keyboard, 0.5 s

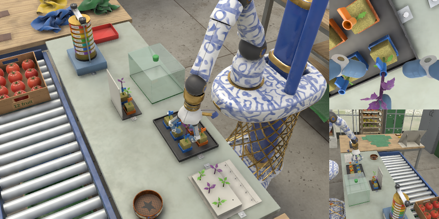R 88 1007 899, -8 100 1, -55 -3 -84, 48, tips 0 -32 133, 28 16 132, -27 16 133. Base. Camera 1105, 0 70 72, 100 0 0

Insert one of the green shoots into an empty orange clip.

> d9 r47 s46 l1 x1
